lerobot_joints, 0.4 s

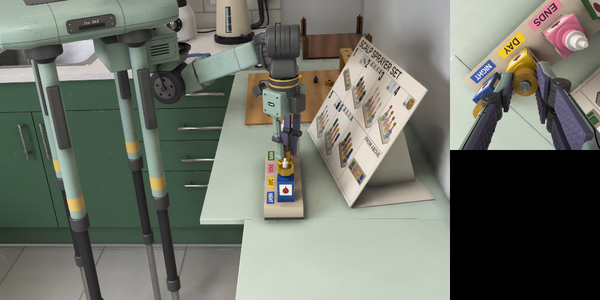R joints 44 111 79 71 -107 -106 -50, 298 -573 1019, -1 0 -100, 94 35 -1, 25. Torso joints 604. Base. Camera -245 -1577 1585, 33 83 -44, 91 -40 -7
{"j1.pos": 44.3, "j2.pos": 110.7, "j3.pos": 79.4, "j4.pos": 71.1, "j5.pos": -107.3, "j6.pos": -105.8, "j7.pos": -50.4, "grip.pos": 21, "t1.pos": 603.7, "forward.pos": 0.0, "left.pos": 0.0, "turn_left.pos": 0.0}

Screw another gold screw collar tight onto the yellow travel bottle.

{"j1.pos": 45.2, "j2.pos": 107.6, "j3.pos": 75.6, "j4.pos": 71.1, "j5.pos": -103.1, "j6.pos": -108.9, "j7.pos": 5.5, "grip.pos": 0, "t1.pos": 604.7, "forward.pos": 0.0, "left.pos": 0.1, "turn_left.pos": 0.0}
